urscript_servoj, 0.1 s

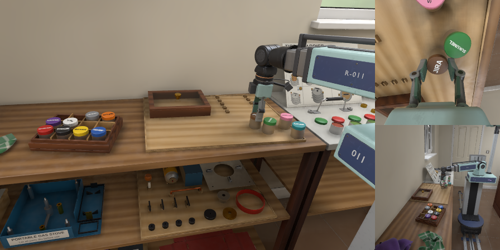R joints 78 84 24 24 0 -84 -64, 155 -494 61, 0 0 -100, 24 97 0, 45. Torso joints 675. Base. Camera 641 278 487, -23 -84 -49, -97 24 4
servoj([1.3597, 1.4587, 0.024, 0.024, -0.0022, -1.4589, -1.1205])
rq_move(136)
set_torso([0.675])
set_base([0.000, 0.000, 0.0000])

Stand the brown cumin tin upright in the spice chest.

servoj([1.3597, 1.4822, 0.023, 0.024, -0.0022, -1.4823, -1.1204])
rq_move(162)
